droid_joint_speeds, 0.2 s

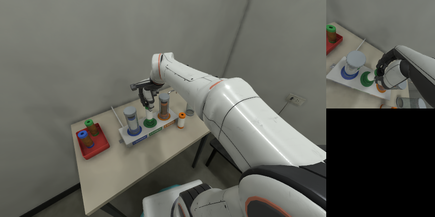R joints -3 -16 117 -4 51 -28, 530 70 178, -1 0 -100, 97 23 -1, 30, tips 21 40 176, 34 91 178, 9 92 178, -15 61 79, -31 60 72. Torso joints 315. Camera 21 133 609, 72 -21 -67, -28 -96 0

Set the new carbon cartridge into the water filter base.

[0.00, 0.00, 0.05, 0.03, -0.07, 0.01, 0.89, 0.000, 0.000, 0.000, 0.000, 0.000, 0.000, 0.000, 0.000, 0.000, 0.000, 0.000, 0.000, 0.000, 0.000, 0.000, 0.000]
